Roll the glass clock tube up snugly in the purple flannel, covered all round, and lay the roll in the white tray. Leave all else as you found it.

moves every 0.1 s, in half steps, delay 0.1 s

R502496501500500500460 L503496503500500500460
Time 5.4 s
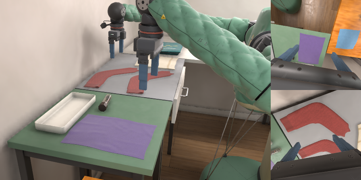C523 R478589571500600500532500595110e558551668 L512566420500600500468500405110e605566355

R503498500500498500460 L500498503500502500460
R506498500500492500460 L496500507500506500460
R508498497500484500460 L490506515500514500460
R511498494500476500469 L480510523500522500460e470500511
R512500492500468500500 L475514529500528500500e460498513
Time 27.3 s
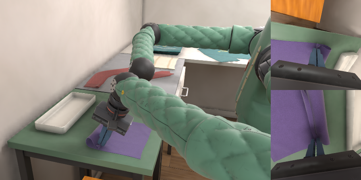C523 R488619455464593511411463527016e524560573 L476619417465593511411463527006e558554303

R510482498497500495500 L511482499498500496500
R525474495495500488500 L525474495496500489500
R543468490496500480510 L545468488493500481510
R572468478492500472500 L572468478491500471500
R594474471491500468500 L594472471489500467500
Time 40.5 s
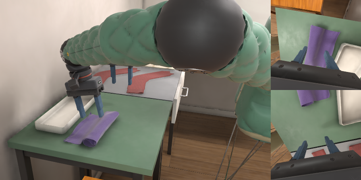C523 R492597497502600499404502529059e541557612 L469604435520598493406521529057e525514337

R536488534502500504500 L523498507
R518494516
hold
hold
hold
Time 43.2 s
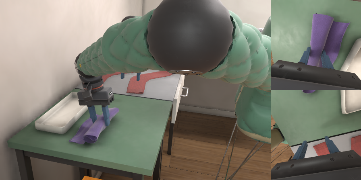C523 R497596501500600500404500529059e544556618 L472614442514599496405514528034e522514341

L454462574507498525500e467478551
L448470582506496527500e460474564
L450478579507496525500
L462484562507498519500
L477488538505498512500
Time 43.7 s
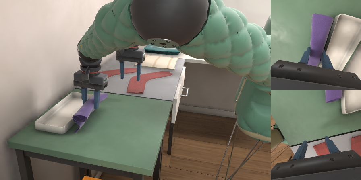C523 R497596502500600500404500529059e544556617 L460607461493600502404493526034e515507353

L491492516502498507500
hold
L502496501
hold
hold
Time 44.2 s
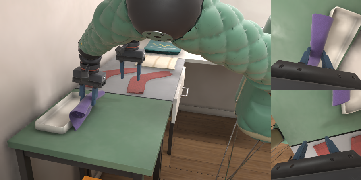C523 R497596501500600500404500529059e544556617 L458607463490599503404490525034e514506355

hold
hold
L495496503500500503500
L483498507500500506500
L463498513502500510500
L446500517505500512500
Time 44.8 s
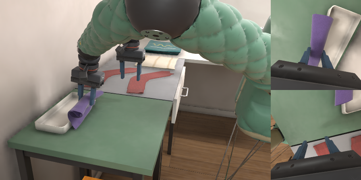C523 R497596501500600500404500529059e544556617 L455607464488599503404487525034e514506356

L439506518504500514500
L440516517502500513500
L450524515502500510500e470524532
L460530513502500507500
L472528508502500504500
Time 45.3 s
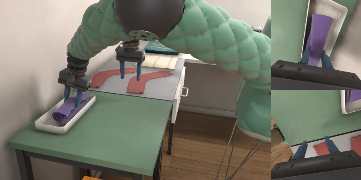C523 R497596502500600500404500529059e544556617 L439613468478597506406477525034e508509363

L485524505
L495514503500500503500
L499508502
hold
hold
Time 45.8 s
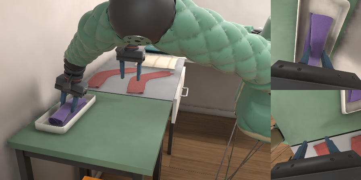C523 R497596501500600500404500529059e544556617 L436617469476597506406476525034e506510365

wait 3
L503498503500500500511
L504494501
L506484500
L510468498
L522448496500500497500
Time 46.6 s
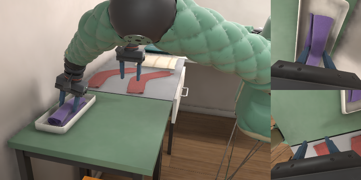C523 R497596501500600500404500529059e544556617 L437615469477597506406476525045e507509364

L536432492
L553428488498500493500
L564428484498500490500e522486474
L578428480496500486500e526488470
L585430478496500486500e528488468
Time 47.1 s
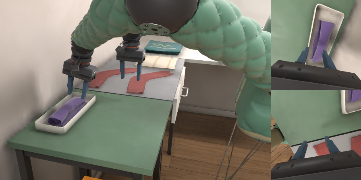C523 R497596501500600500404500529059e544556617 L449599466482598505405481525045e514504358

L574442482495500488500e521490479
L553460488497500492500
L531478495498500493500
hold
hold
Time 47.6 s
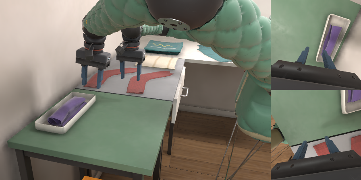C523 R497596502500600500404500529059e544556617 L462588462490599503404490525045e521501350

hold
hold
hold
hold
hold
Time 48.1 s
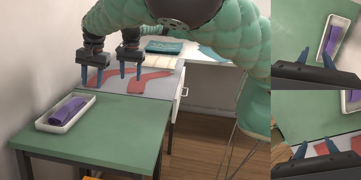C523 R497596501500600500404500529059e544556617 L462589462490599503404490525045e521501350

hold
hold
hold
hold
hold
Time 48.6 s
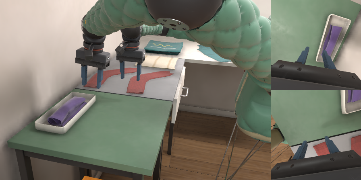C523 R497596501500600500404500529059e544556617 L462589462490599503404490525045e521501350

done
